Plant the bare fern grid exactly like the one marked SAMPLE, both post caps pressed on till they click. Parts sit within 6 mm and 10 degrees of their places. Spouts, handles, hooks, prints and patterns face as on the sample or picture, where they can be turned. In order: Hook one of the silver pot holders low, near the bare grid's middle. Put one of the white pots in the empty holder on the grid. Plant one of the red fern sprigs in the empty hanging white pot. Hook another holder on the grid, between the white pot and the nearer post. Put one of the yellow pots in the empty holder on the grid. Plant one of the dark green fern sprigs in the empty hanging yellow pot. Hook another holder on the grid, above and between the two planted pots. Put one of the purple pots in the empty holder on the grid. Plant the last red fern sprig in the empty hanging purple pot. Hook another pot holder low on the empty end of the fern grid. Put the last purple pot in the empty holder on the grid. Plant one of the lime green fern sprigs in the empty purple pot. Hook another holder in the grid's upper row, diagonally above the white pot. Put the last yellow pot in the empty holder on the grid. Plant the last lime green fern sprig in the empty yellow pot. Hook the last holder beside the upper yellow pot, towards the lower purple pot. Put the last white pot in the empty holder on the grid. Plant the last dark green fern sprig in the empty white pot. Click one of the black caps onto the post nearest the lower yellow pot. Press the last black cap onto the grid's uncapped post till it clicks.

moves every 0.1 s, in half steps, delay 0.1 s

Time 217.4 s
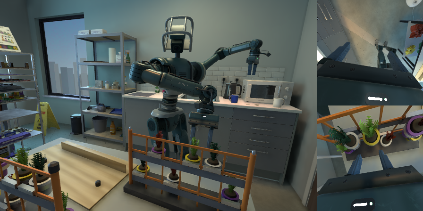C513 R538573386481588456407499537050e477506423 L673505546500600500430500429110e636462610

R392526560518496496500
R391526554517496494500
R388528548515496495500
R387528544515498495500
R385528538515498495500
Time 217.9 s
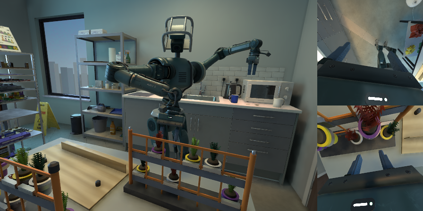C513 R508580402487594468406498533050e447506439 L673505546500600500430500429110e636462610

R385528528515498495500e426490587
R385532516515498495500e442492582
R384532502515500495500e456494571
R386534485515502493500e473496549
R389536470515504493500e488498523
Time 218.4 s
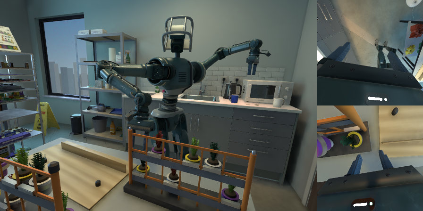C513 R476589408493598482405499532050e428503462 L673505546500600500430500429110e636462610

R394538455513506495500e503504493
R401538445513506495500e512508471
R412540443513506495500e525514456 Le500502500
R425542444511508496500e536516445
R446536456508506498500
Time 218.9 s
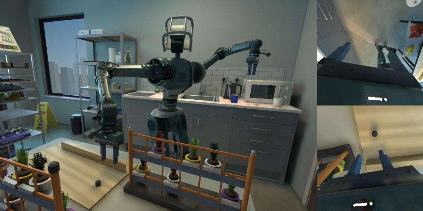C513 R448600396499600496407500537050e430505459 L673505546500600500430500429110e636463610

R467530470
R485518487
hold
R498500500500502500500
hold
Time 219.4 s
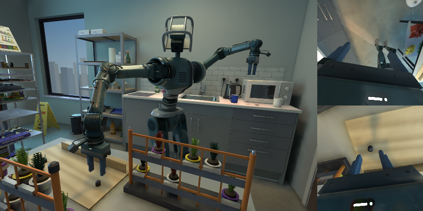C513 R440606389499600500408500539050e436507450 L673505546500600500430500429110e636462610

hold
R502500500500500500484
hold
hold
hold
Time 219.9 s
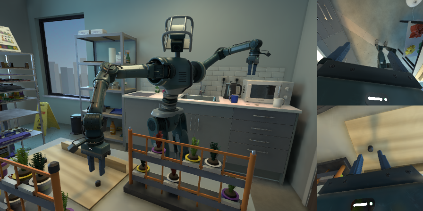C513 R440606389500600500408500540034e436507450 L673505546500600500430500429110e636462610

hold
hold
R498522502
R499546504498498500500
R498556502
R498554500498500500500
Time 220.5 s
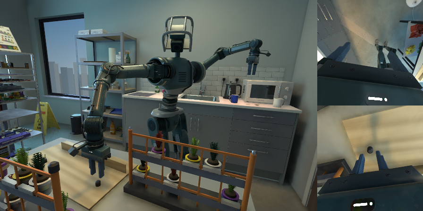C513 R440613390500600499408500539034e441507445 L673505546500600500430500429110e636462610

R498542500
R500528500e523510481
R500512500e507508494
Re500502502
R500500500
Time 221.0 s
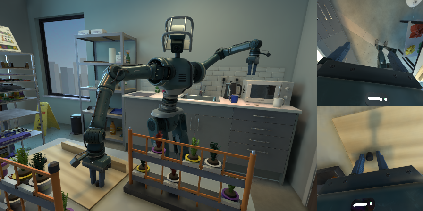C513 R440621390499600499408500539034e446509440 L673505546500600500430500429110e636463609

hold
hold
R500500500500500500466
hold
hold
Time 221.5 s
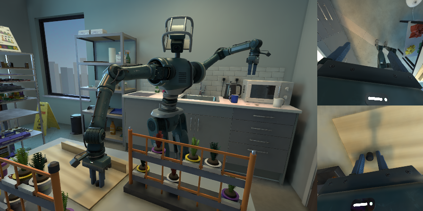C513 R439621390499600499408500539029e446509439 L673505546500600500430500429110e636463609

hold
hold
hold
R502478502
R502456502
R504442501e456486544 Le500500500
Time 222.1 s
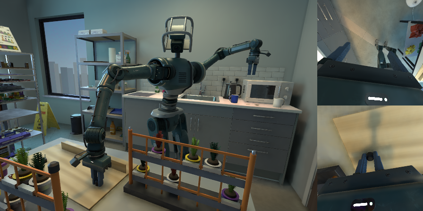C513 R440619390499600499408500539020e444509441 L673505546500600500430500429110e636463610

R509434502
R517416505502500500500
R528402504
R530396506
R534394507500498498500
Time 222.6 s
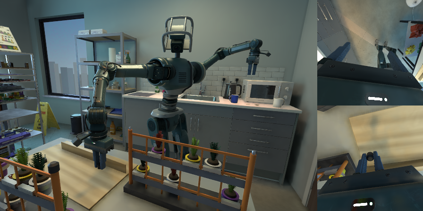C513 R443598390500600499408500539020e432504455 L673505546500600500430500429110e636463609

R540396508
R544398507
R548400506
R554404503e503506493
R559410500504500499500
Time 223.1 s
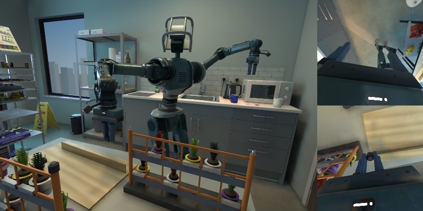C513 R455566392500600498408501539020e428501462 L673505546500600500430500429110e636463609

R565418497
R567436490
R564456484
R549484481
R531506483500500500500
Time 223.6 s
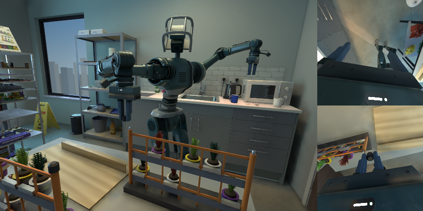C513 R471549390500600499408501539020e432502455 L673505546500600500430500429110e636463610

R514510491
R505504497500500500500
hold
hold
hold
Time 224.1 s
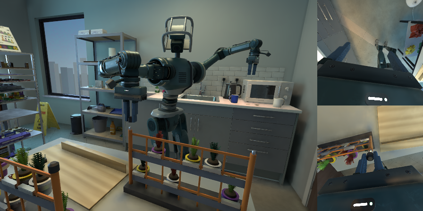C513 R475549388500600499408500539020e435502451 L673505546500600500430500429110e636463610

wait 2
R498512500
R496524501
R496526501500502500500
R498524500
R498520500
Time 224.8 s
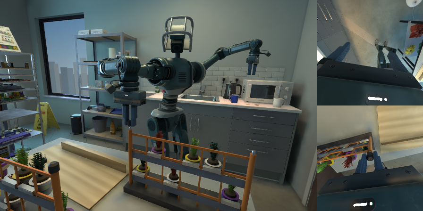C513 R474555388500600499408501540020e434502452 L673505546500600500430500429110e636463610

R500516500
R500518502
R500516502
hold
hold
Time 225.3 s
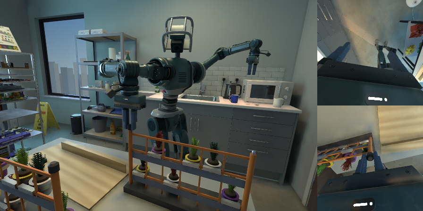C513 R474557388500600498408501540020e434502452 L674505547500600500430500429110e636463610

hold
R500520502
R500526502
R498526502
hold
hold
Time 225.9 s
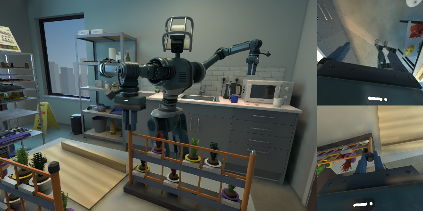C513 R474558388500600498408501540020e434502452 L674505547500600500430500429110e636463610

hold
R498512502
R498506502
R500502502
R500498500
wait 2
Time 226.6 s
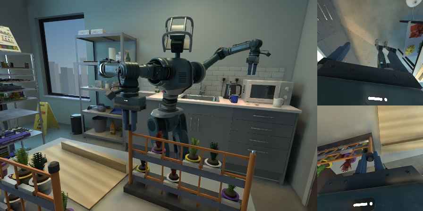C513 R474558388500600499408501540020e434502452 L673505546500600500430500429110e636463609

hold
R498498500500500500514
hold
hold
hold
R502500500
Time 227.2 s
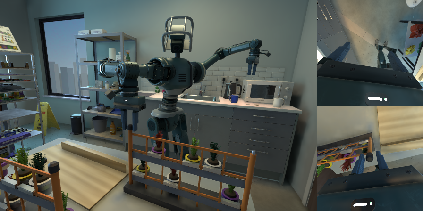C513 R474558388500600499408501540034e434502452 L673505546500600500430500429110e636463609

hold
hold
hold
R500480500
R498460500
R493456504
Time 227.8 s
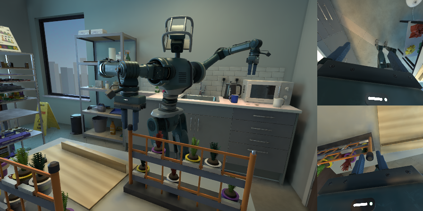C513 R474556388500600499408501540034e434502452 L673505546500600500430500429110e636463610

R483464506498502502500
R457472511499506504500e483504524
R428482519497508505500
R405502524497510505500
R392518529495514507500
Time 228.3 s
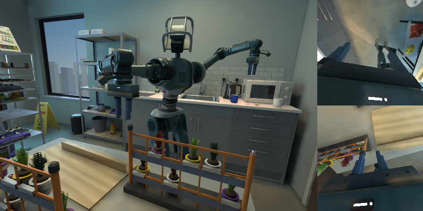C513 R462547391498600497410499544034e429501461 L673505546500600500430500429110e636463609

R388530530495514507500e467500568
R390536531495514505500
R392538529495514505500
R392538529495512507500
R399538527495512507500
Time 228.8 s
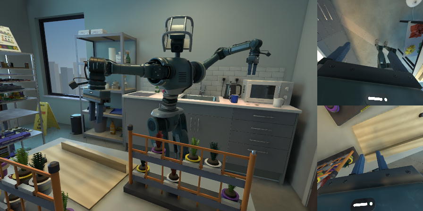C513 R435555399492599494417497555034e423501475 L673505546500600500430500429110e636462610

R409534525495512505500
R430526519496508503500
R453518512496506503500
R478510505e498510511
R492502502
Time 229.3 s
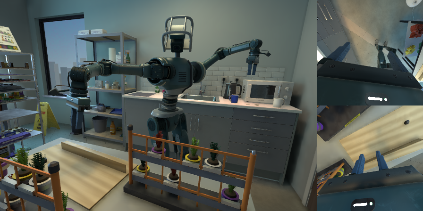C513 R413564405487599491422496562034e420501484 L673505546500600500430500429110e636463610

hold
hold
L500502500
R502510500e500510498 L500510500e500510500
R502528500e500526498 L500528500e500526500
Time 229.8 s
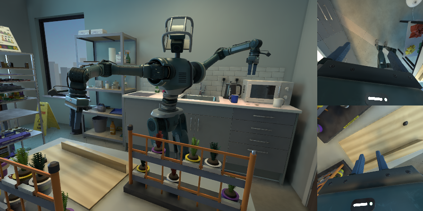C513 R412565405487599491422495563034e420503485 L673506546500600500430500429110e636464610

R502542500e500538500 L500542500e500540500
R500546500e500544500 L500546500e500544500
R500544500e500544500 L500544500e500544500
R500534500e500540500 L500534500e500538500
R500518500e500522500 L500518500e500522498
